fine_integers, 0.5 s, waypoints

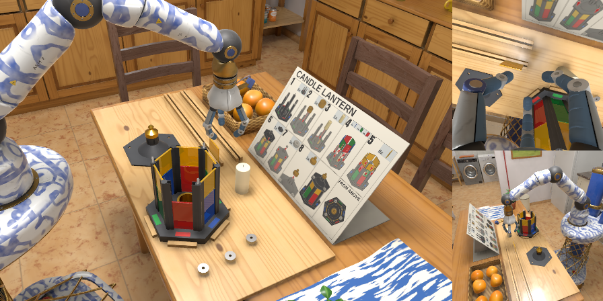R 553 -264 152, 6 5 -100, -65 -76 -8, 55, tips 0 -36 147, 31 18 146, -31 18 146. Base. Camera -147 -806 763, 63 48 -61, 62 -78 3
55348,-26366,15159,-28852,10677,-674,5515,0,-3575,14671,3075,1783,14636,-3059,1787,14648,0,0,0

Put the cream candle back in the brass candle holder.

51953,-34573,16507,-30038,731,-2433,5559,0,-3617,14667,3125,1806,14630,-3099,1822,14641,3,11,0
